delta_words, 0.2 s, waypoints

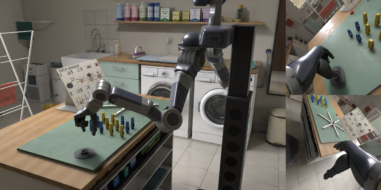R 311 430 1838, 0 100 0, -94 0 -33, 96, tips 15 -12 123, 21 106 124, 4 106 125, -13 107 122, -28 104 102. L -243 504 1092, 0 100 0, 80 0 -60, 30, tips 15 -16 124, 15 -77 125, 6 -44 74, -10 -40 66, -22 -39 60. Base. Camera 603, 0 30 95, 100 1 0

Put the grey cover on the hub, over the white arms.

R right 0 tipaway 0 L left 11 down 28 near 42 cw 1 open 1t500500500i500500500m500500500r500500500l500500500 B500500500
